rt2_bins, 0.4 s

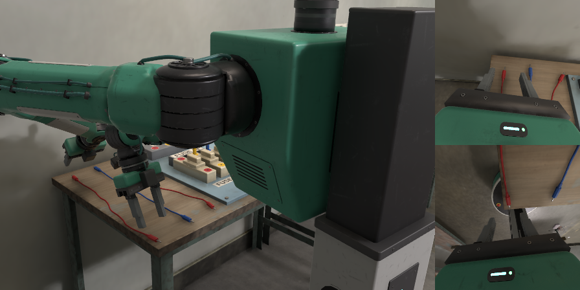R 331 196 58, -35 -11 -93, 28 -96 0, 56. L 765 223 66, 72 5 -69, 8 -100 1, 56. Base. Camera -450 589 558, 75 -56 -34, -59 -80 2

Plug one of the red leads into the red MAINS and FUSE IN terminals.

0 128 128 128 128 128 128 125 129 129 123 129 127 127 125 128 128 128
